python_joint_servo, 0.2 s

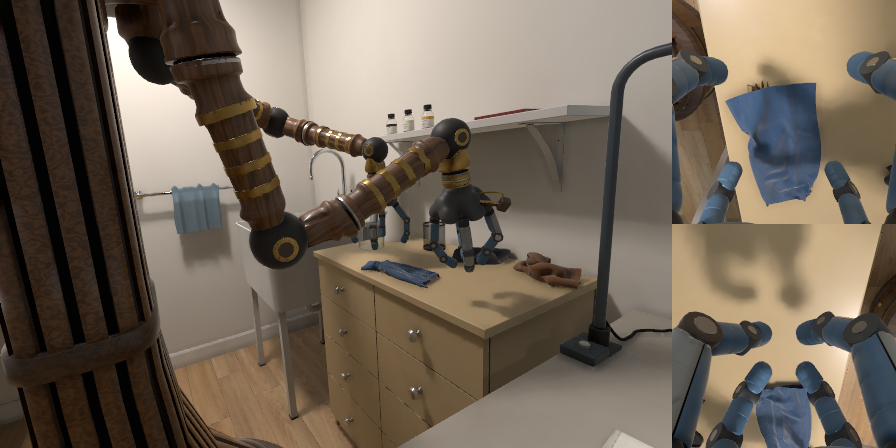R joints -35 13 44 111 -8 -109 -147, 631 -266 248, 18 0 -98, -69 71 -13, 41, tips 0 -30 178, 30 0 178, 0 31 178, -31 0 178. L joints 33 74 -109 95 72 -74 -68, 649 96 238, -1 0 -100, 71 70 -1, 147, tips 0 86 179, 79 0 179, 0 -81 179, -79 0 179. Torso joints 463. Base. Camera 0 -781 494, 48 86 -18, 86 -50 -7
right.servo_j([-0.614, 0.230, 0.763, 1.930, -0.138, -1.905, -2.564])
right.gripper.move(0.041)
right.move_thumb(0.000, -0.030, 0.178)
right.move_index(0.030, 0.000, 0.178)
right.move_middle(0.000, 0.031, 0.178)
right.move_ring(-0.031, 0.000, 0.178)
left.servo_j([0.583, 1.294, -1.898, 1.664, 1.254, -1.283, -1.193])
left.gripper.move(0.147)
left.move_thumb(0.000, 0.086, 0.179)
left.move_index(0.079, 0.000, 0.179)
left.move_middle(0.000, -0.081, 0.179)
left.move_ring(-0.079, 0.000, 0.179)
torso.move(0.463)
base.move(0.000, 0.000, 0.000)

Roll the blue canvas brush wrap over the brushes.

right.servo_j([-0.656, 0.250, 0.801, 1.914, -0.160, -1.905, -2.567])
right.gripper.move(0.036)
right.move_thumb(0.000, -0.027, 0.177)
right.move_index(0.026, 0.000, 0.177)
right.move_middle(0.000, 0.026, 0.177)
right.move_ring(-0.027, 0.000, 0.176)
left.servo_j([0.578, 1.291, -1.898, 1.653, 1.253, -1.280, -1.197])
left.gripper.move(0.130)
left.move_thumb(0.000, 0.078, 0.179)
left.move_index(0.067, 0.000, 0.179)
left.move_middle(0.000, -0.070, 0.179)
left.move_ring(-0.068, 0.000, 0.179)
